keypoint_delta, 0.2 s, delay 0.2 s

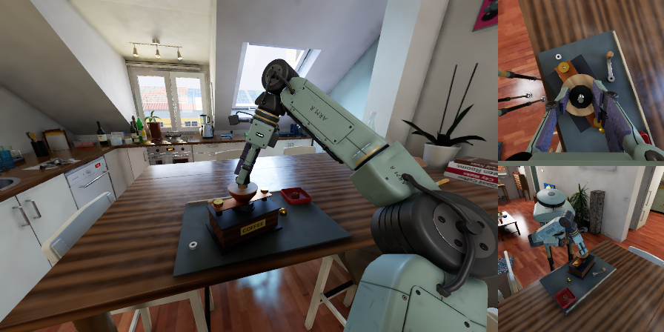R -18 168 423, -37 93 1, 5 1 100, 39. Base. Head 13 19. Camera 353, 0 32 95, 100 0 0

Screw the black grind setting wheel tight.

R482501466497500595579500541 B500500500
